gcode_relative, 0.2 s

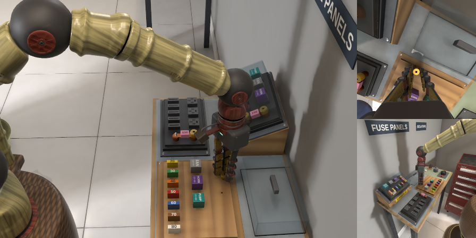R 590 168 26, 0 0 -100, 59 -80 0, 19. Camera 548 -599 906, -8 73 -68, 99 10 0

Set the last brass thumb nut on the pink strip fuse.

G91 G1 X-0.6 Y0.4 Z16.8 A0.0 B0.0 C0.3 S0.3
